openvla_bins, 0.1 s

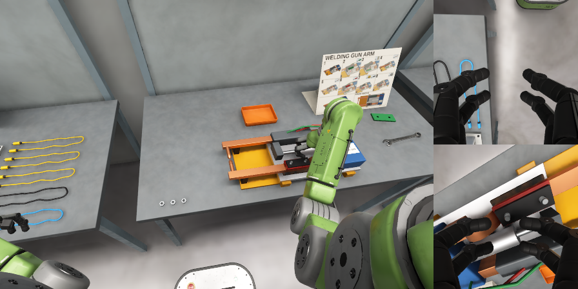R 360 42 800, 1 51 86, -96 -24 15, 33, tips 19 -25 131, 18 25 131, -18 25 131, -18 -25 131. L -569 269 573, 0 58 81, 15 80 -57, 45, tips 18 31 147, 18 -30 147, -18 -30 147, -18 30 147. Base. Head -9 54. Camera 806, 0 -58 -81

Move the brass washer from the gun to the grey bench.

150 125 130 127 138 143 67 128 128 128 128 128 128 128 128 128 128 128 128 128 128 128 128 128 128 92 128 128 128 128 128 128 128 128 128 128 128 128 128 128 128 128 128
